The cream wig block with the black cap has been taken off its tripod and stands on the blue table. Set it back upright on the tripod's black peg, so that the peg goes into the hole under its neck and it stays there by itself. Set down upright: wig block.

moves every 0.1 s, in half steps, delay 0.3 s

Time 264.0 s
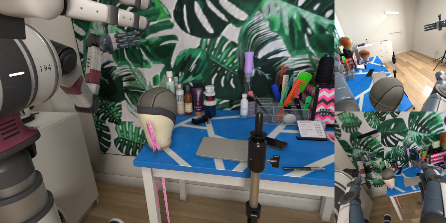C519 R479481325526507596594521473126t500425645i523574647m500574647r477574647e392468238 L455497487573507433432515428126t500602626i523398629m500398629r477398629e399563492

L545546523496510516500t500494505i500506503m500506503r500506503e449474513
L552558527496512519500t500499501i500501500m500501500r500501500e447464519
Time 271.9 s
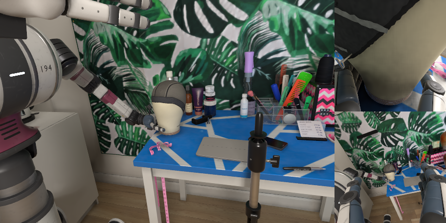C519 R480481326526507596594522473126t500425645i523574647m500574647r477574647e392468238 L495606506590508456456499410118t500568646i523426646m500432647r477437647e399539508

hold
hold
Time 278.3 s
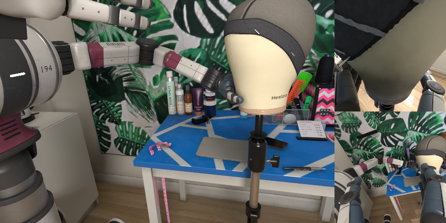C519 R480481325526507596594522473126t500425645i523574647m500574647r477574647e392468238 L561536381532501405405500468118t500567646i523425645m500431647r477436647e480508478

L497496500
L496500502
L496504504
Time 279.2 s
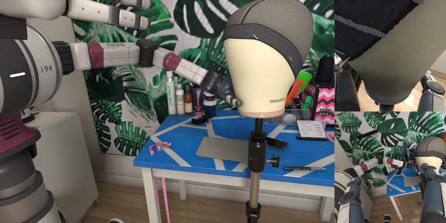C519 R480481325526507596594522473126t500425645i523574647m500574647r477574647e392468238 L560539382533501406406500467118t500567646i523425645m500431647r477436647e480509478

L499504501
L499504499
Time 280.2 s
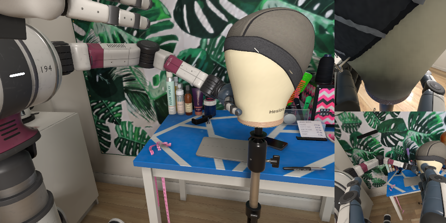C519 R480481325526507596594522473126t500425645i523574647m500574647r477574647e392468238 L560545381532505406405500468118t500567646i523425645m500431647r477437647e481510477

L500506503
L500508503
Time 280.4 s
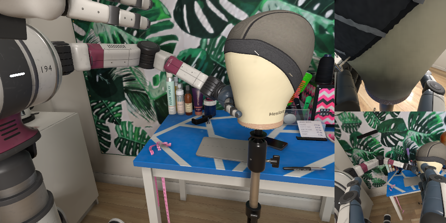C519 R480481325526507596594522473126t500425645i523574647m500574647r477574647e392468238 L560546381533505406406500467118t500567646i523425645m500431647r477437647e481511477

L500506503
L500506503
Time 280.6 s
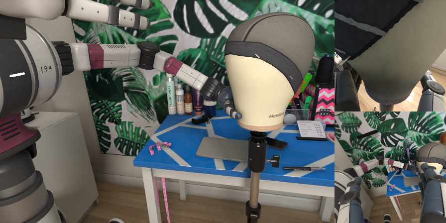C519 R480481325526507596594522473126t500425645i523574647m500574647r477574647e392468238 L560547381533505406406500467118t500567646i523425645m500431647r477436647e481512477

L499506504
L499508504
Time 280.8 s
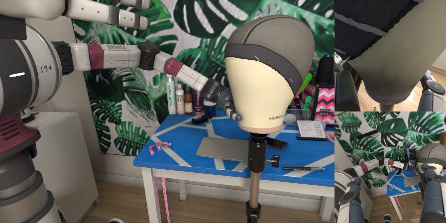C519 R480481325526507596594522473126t500425645i523574647m500574647r477574647e392468238 L560549381533505406406500467118t500567646i523425645m500431647r477437647e481512476

L500508503
L500506503
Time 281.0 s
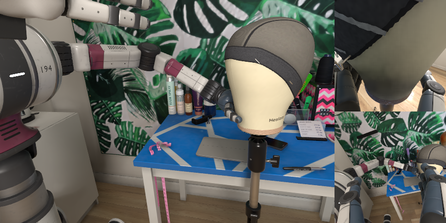C519 R480481325526507596594522473126t500425645i523574647m500574647r477574647e392468238 L560549381533505406406500467118t500567646i523425645m500431647r477437647e481513476

L499506504
L499508504
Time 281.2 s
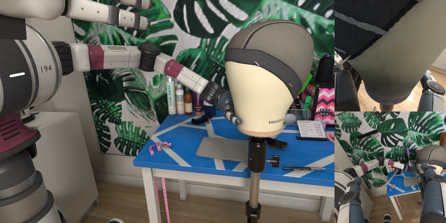C519 R480481325526507596594522473126t500425645i523574647m500574647r477574647e392468238 L560551381533505406406500467118t500567646i523425645m500431647r477437647e481514476

L500508503
L500508503
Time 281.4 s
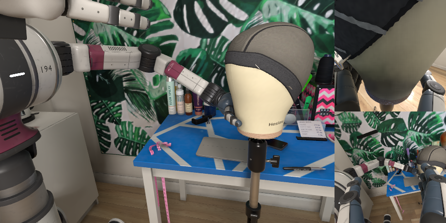C519 R480481325526507596594522473126t500425645i523574647m500574647r477574647e392468238 L560552381533505406406500467118t500567646i523425645m500431647r477437647e481514475

L499506504
L499510504
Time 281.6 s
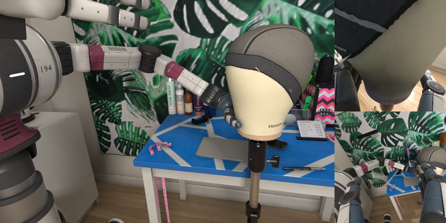C519 R480481325526507596594522473126t500425645i523574647m500574647r477574647e392468238 L560554381533505406406500467118t500567646i523425645m500431647r477437647e481515475

L499512504
L499496501
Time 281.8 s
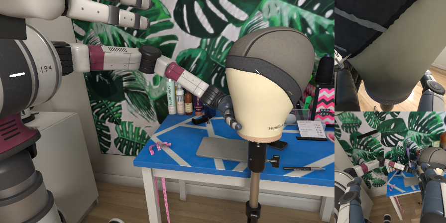C519 R480481325526507596594522473126t500425645i523574647m500574647r477574647e392468238 L561555381533505406406500467118t500567646i523425645m500431647r477437647e481516475

Li500503502m500518504
hold
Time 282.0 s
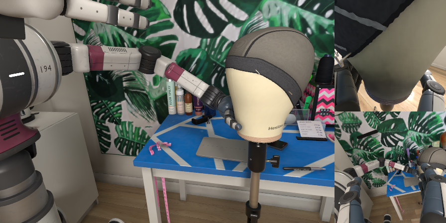C519 R479481325526507596594521473126t500425645i523574647m500574647r477574647e392468238 L560555381533504406406500467118t500567646i523425645m500431647r477437647e482516474

hold
hold
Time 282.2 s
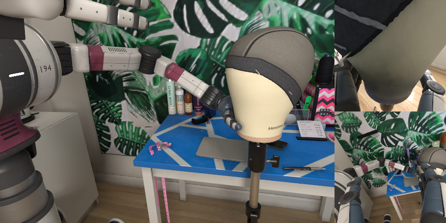C519 R480481325526507596594522473126t500425645i523574647m500574647r477574647e392468238 L560555381533505406406500467118t500567646i523425645m500431647r477437647e481516475

hold
hold
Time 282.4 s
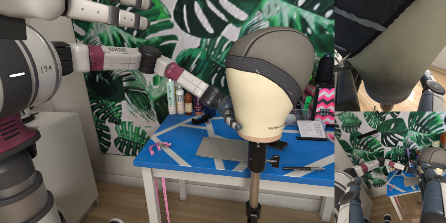C519 R480481325526507596594522473126t500425645i523574647m500574647r477574647e392468238 L560555381533505406406500467118t500567646i523424645m500431647r477436647e481516475

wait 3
L500500500500500500500t500479503i500503501m500513503r500514502
Lt500494501i500501500m500504501r500504501
Lt500501500i500499499m500499500r500499500
Lt500502500i500497498m500498500r500498500
Lt500503501i500496498m500497500r500497501
Lt500504500i500495497m500496499r500495500
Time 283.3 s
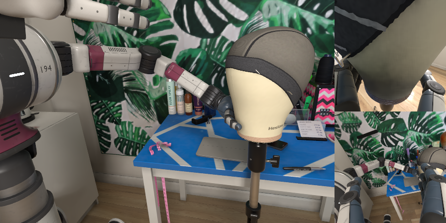C519 R480481325526507596594521473126t500425645i523574647m500574647r477574647e392468238 L561555381533505406406500467120t500568645i523424645m500431647r477436647e481516475

Lt500510497i500493496m500493497r500489497
Li500496498r500490497
